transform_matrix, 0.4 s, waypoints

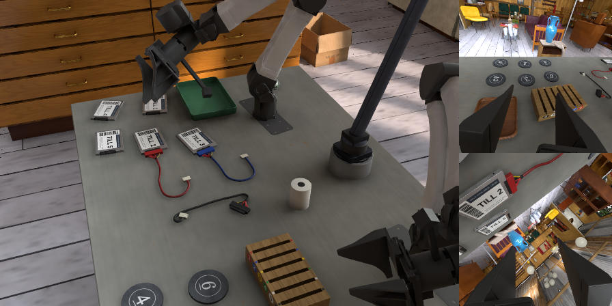R 379 -316 953, 87 29 -39, -6 86 51, 75. L 290 329 963, 87 -39 -31, -43 -90 -6, 75. Camera 660 650 1534, -36 -71 -61, -89 46 -1
right matrix: -0.484 -0.060 0.873 0.379 0.421 0.859 0.292 -0.316 -0.767 0.509 -0.391 0.953; gripper: 0.075
left matrix: 0.254 -0.431 0.866 0.290 -0.184 -0.900 -0.394 0.329 0.949 -0.059 -0.309 0.963; gripper: 0.075

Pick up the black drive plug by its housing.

right matrix: -0.647 0.137 0.750 0.396 0.597 0.703 0.387 -0.325 -0.474 0.698 -0.537 0.948
left matrix: 0.204 -0.494 0.845 0.293 -0.608 -0.741 -0.286 0.290 0.767 -0.455 -0.452 0.968
